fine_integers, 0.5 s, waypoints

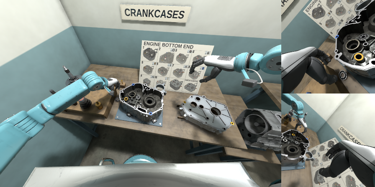R 473 -277 303, 22 19 -96, 74 60 29, 46, tips 15 16 124, 21 77 125, 4 77 125. L 543 162 112, 3 2 -100, -94 34 -2, 50, tips 15 -14 124, 24 -79 125, 6 -79 125. Base. Camera 140 -2 604, 61 -1 -79, -2 -100 0
47271,-27733,30294,12844,27020,4025,4571,1509,1645,12440,2107,7727,12535,414,7703,12533,54281,16153,11161,-17899,25383,24,5001,1528,-1419,12445,2395,-7913,12538,601,-7927,12549,0,0,0

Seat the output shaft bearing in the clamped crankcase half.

47298,-27722,30284,12841,27020,4027,4619,1523,1607,12444,2103,7736,12532,417,7725,12539,54489,16311,1685,-17851,25335,123,5024,1540,-1436,12442,2408,-7862,12518,597,-7865,12541,-19,23,-1
